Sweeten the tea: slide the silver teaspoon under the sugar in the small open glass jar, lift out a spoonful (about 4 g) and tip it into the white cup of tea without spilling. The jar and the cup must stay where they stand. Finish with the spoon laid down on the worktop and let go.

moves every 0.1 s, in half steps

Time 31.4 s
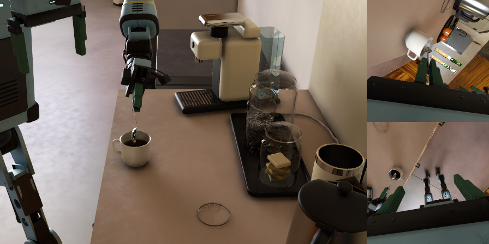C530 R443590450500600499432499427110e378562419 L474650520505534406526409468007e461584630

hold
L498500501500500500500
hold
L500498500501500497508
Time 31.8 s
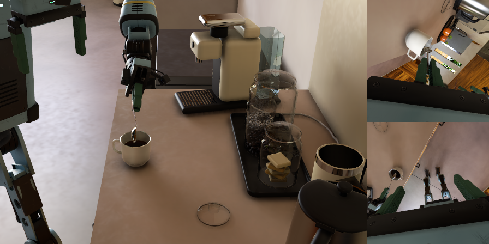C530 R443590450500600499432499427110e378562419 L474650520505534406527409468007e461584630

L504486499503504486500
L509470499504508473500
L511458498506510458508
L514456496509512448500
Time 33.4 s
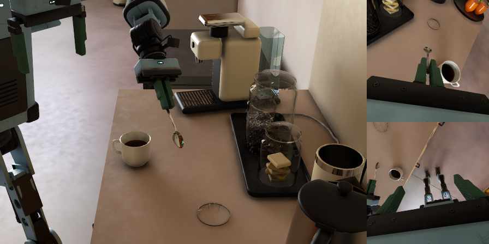C530 R443590450500600499432499427110e378562419 L496647514531562428414486451008e466589626

L525540491518508481500
L522542493514506488500
L516536495510504493500
L511530498507502496500
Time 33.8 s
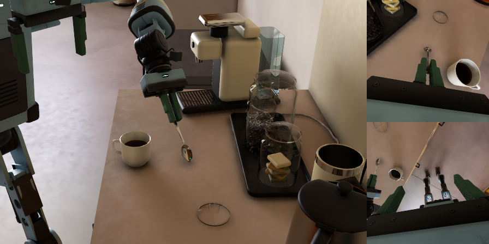C530 R443590450500600499432499427110e378562419 L500655512533566433411499454008e471594621

L503528505
L496528512502500499500
L492532517
L489538519
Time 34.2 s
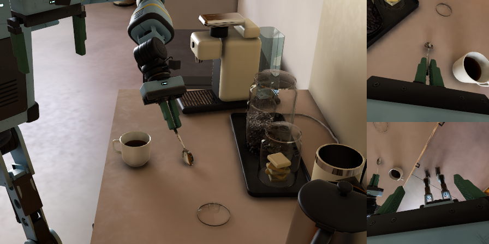C530 R443590450500600499432499427110e378562419 L500662515534567434411500454008e471595621

L489542517500500500508
L493544514
L496540508
L498534504
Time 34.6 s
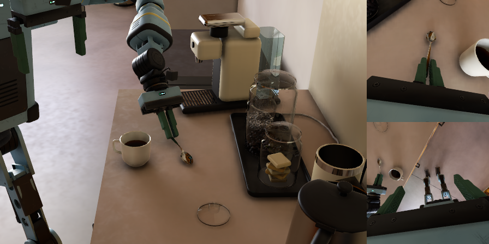C530 R443590450500600499432499427110e378562418 L498670517534567434411500454008e471597620

L499524503e499518498
L498516501e495520503
L498514504e492520505
hold
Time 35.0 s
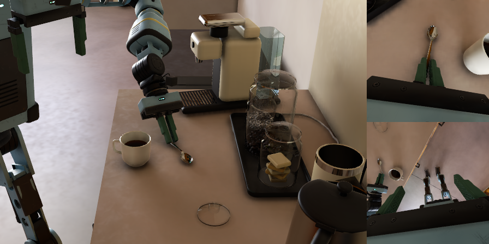C530 R443590450500600499432499427110e378562418 L498675518534567434411500455008e470600620

hold
hold
hold
L500500500498500501532
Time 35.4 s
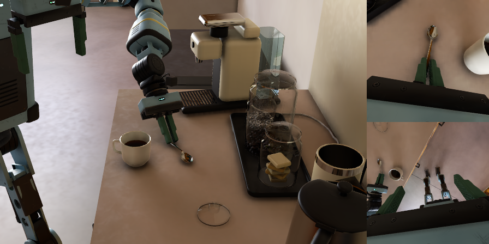C530 R443590450500600499432499427110e378562419 L498675518534567434411500455009e470601621

hold
hold
hold
hold
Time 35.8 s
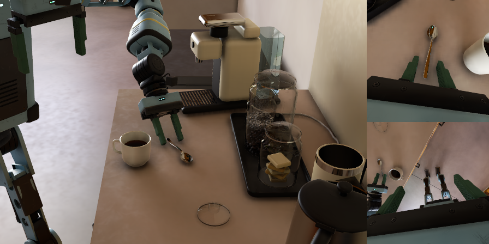C530 R443590450500600499432499427110e378562419 L498675518533567434411500455040e470601621

hold
L500496500
L499488503
L499474506
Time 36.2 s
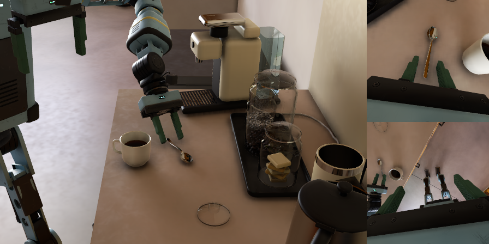C530 R443590450500600499432499427110e378562419 L498673518534567434411500455040e470600621

L496454508
L493442512
L492436513
L493438512
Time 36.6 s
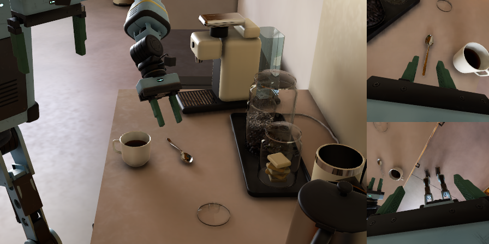C530 R443590450500600499432499427110e378562419 L496660521534567434411500455040e468589624

L495444511
L497454509
L499476506
L498494501
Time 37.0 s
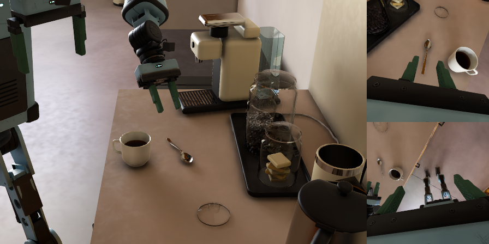C530 R442590450500600499432499427110e378562419 L496652522534567434411500455040e465580626

hold
hold
hold
hold
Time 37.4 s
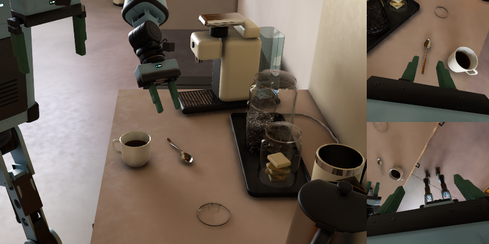C530 R443590450500600499432499427110e378562419 L496652522534567434411500455040e465580626

hold
hold
hold
hold
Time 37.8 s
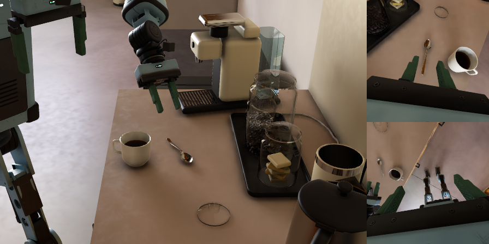C530 R443590450500600499432499427110e378562419 L496652522534567434411500455040e465580626

hold
hold
hold
hold
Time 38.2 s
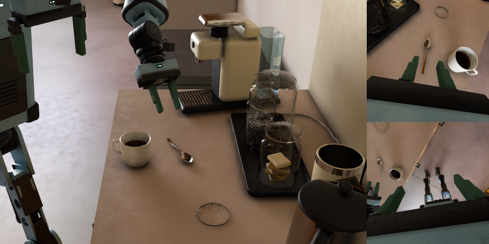C530 R443590450500600499432499427110e378562419 L496652522534567434411500455040e465580626

hold
hold
hold
hold
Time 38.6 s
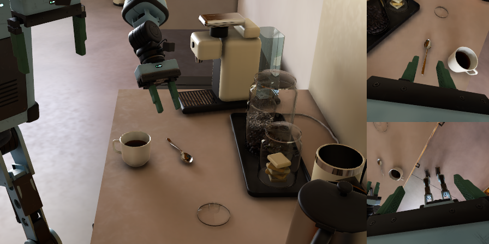C530 R443590450500600499432499427110e378562419 L496652522534567434411500455040e465580626

done
